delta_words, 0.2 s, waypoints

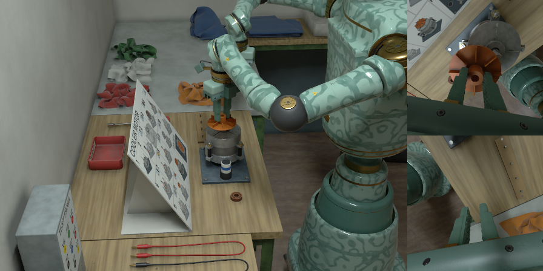R 107 750 1540, 0 100 0, -98 0 21, 16. L 50 743 1296, 0 100 0, 79 0 61, 25. Base. Camera 946, 0 53 85, 100 1 0

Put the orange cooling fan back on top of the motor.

R right 0 L right 4 away 31 tipaway 0 close 25 B500500500
